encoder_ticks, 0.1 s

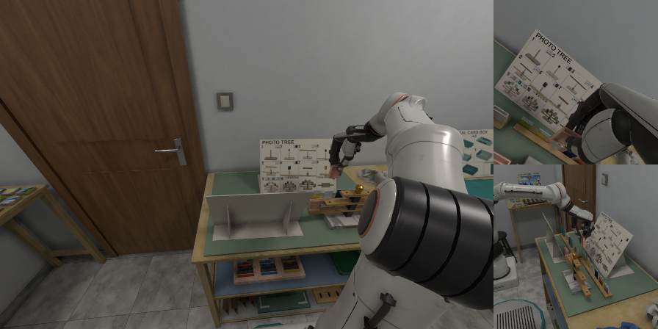R joints 39 7 83 5 72 -65, 578 -288 263, 1 -1 -100, 100 -1 1, 7, tips 21 50 176, 34 77 178, 9 79 178, -15 61 80, -31 59 73. Torso joints 387. Base. Camera 30 147 636, 84 -8 -53, -9 -100 0
2490,2123,2997,2110,2868,1306,7,21,50,176,34,77,178,9,79,178,-15,61,80,-31,59,73,387,0,0,2048

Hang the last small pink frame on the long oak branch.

2548,2170,2941,2122,2901,1242,0,23,68,171,31,68,175,9,72,174,-15,62,79,-31,59,73,387,0,0,2048
